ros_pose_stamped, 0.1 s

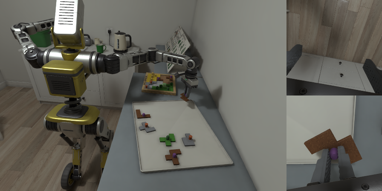R 97 -676 85, 0 -1 -100, 91 41 0, 14. L 469 254 195, 0 0 -100, 0 100 0, 110. Base. Camera -833 -462 644, 84 5 -54, 9 -99 4
right_pose: {position: {x: 0.0969, y: -0.6763, z: 0.0846}, orientation: {x: 0.543, y: 0.840, z: -0.003, w: 0.000}}
right_gripper: {position: 0.0143}
left_pose: {position: {x: 0.4693, y: 0.2537, z: 0.1946}, orientation: {x: 0.000, y: 1.000, z: 0.000, w: 0.000}}
left_gripper: {position: 0.1100}
base: {forward: 0.0000, left: 0.0000, turn_left: 0.000}

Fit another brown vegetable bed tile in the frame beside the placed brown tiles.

right_pose: {position: {x: 0.1526, y: -0.6592, z: 0.0846}, orientation: {x: 0.479, y: 0.878, z: 0.001, w: 0.000}}
right_gripper: {position: 0.0005}
base: {forward: -0.0001, left: 0.0000, turn_left: 0.000}
